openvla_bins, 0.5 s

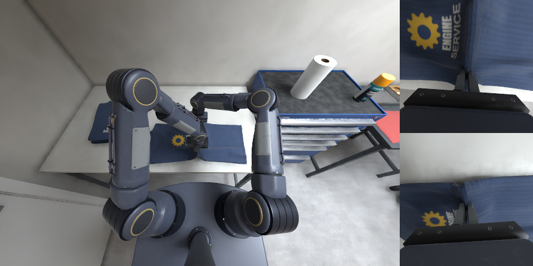R -16 -43 859, -5 54 84, 100 3 4, 7. L -18 95 772, -5 48 88, 100 3 4, 7. Base. Head 0 57. Camera 1587, 0 -54 -84

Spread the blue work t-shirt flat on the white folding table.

108 105 92 128 118 134 10 109 105 92 134 118 135 10 128 128 128 128 128
